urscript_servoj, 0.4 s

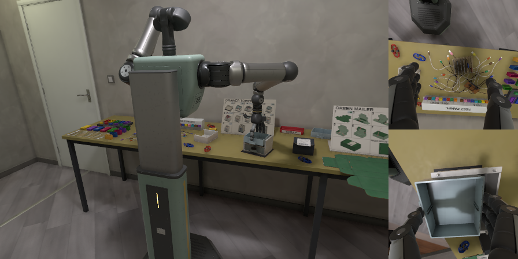R joints 90 59 -112 101 -69 -4 148, 484 -364 117, 0 0 -100, 96 -28 0, 108, tips 0 -65 145, 23 60 146, 0 61 147, -23 61 147. L joints 153 -17 146 132 32 28 81, 403 328 337, 0 1 -100, 0 100 1, 126, tips 0 76 145, 23 -74 147, 0 -74 147, -23 -74 147. Torso joints 830. Base. Camera -979 -530 659, 88 36 -32, 36 -93 -4
servoj([1.5776, 1.0310, -1.9579, 1.7643, -1.2000, -0.0720, 2.5787]) # right
rq_move(36) # right
set_thumb([0.000, -0.065, 0.145]) # right
set_index([0.023, 0.060, 0.146]) # right
set_middle([0.000, 0.061, 0.147]) # right
set_ring([-0.023, 0.061, 0.147]) # right
servoj([2.6669, -0.2969, 2.5455, 2.3066, 0.5609, 0.4869, 1.4087]) # left
rq_move(0) # left
set_thumb([0.000, 0.076, 0.145]) # left
set_index([0.023, -0.074, 0.147]) # left
set_middle([0.000, -0.074, 0.147]) # left
set_ring([-0.023, -0.074, 0.147]) # left
set_torso([0.830])
set_base([0.000, 0.000, 0.0000])

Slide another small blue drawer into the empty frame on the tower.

servoj([1.5455, 1.0208, -1.9631, 1.7428, -1.1694, -0.0841, 2.5672]) # right
rq_move(66) # right
set_thumb([0.000, -0.056, 0.147]) # right
set_index([0.023, 0.054, 0.147]) # right
set_middle([0.000, 0.056, 0.147]) # right
set_ring([-0.023, 0.056, 0.147]) # right
servoj([2.6667, -0.2965, 2.5454, 2.3079, 0.5605, 0.4854, 1.4077]) # left
set_base([0.000, 0.000, 0.0002])
